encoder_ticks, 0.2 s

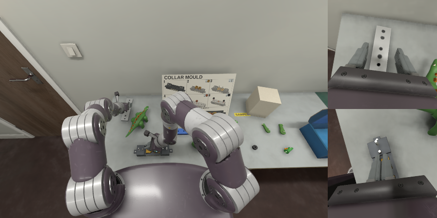R joints -32 42 56 85 133 38 -3, 316 87 80, 8 58 -81, 99 -15 -1, 5. L joints 11 63 50 37 139 18 28, 645 260 70, 69 -7 -72, -9 -100 0, 65. Torso joints 831. Base. Camera 15 -1 915, 57 -2 -82, -3 -100 0
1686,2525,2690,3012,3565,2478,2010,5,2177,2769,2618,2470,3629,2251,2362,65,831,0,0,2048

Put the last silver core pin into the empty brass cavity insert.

1686,2545,2693,2994,3570,2481,2005,0,2174,2844,2591,2418,3639,2246,2352,70,831,0,0,2048
